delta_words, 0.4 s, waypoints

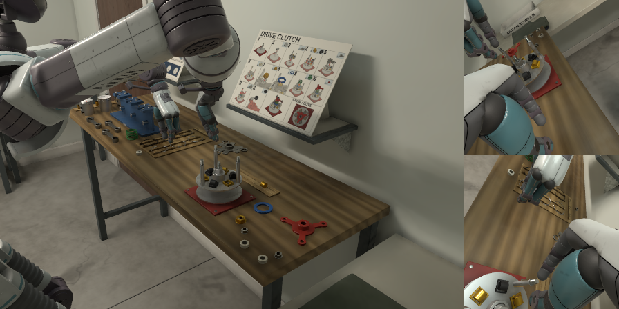R -63 497 1213, 25 96 -12, -32 20 93, 9, tips 22 38 153, 24 79 155, 9 55 89. L -238 566 1363, 0 100 1, -65 -1 76, 8, tips 21 -38 153, 23 -79 155, 9 -54 93. Base. Camera 702, 0 42 91, 100 0 0

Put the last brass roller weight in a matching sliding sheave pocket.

R right 52 up 4 near 3 tipaway 4 cw 21 tipleft 3 close 1t500500500i500500501m500499504 L right 0 open 1t500500500i499501500m500500500 B500500500
